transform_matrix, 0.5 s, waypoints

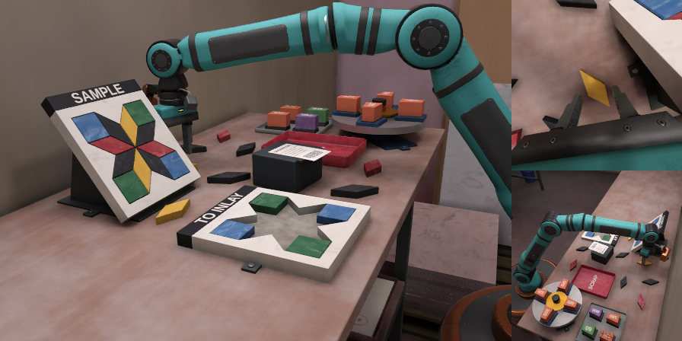R 812 479 44, 0 0 -100, -11 99 0, 54. Camera -80 1077 367, 68 -65 -34, -70 -71 -3
matrix: -0.994 -0.109 0.004 0.812 -0.109 0.994 -0.003 0.479 -0.003 -0.003 -1.000 0.044; gripper: 0.054

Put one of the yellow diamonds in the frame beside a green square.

matrix: -0.995 -0.101 0.003 0.812 -0.101 0.995 -0.004 0.480 -0.002 -0.004 -1.000 0.025; gripper: 0.047
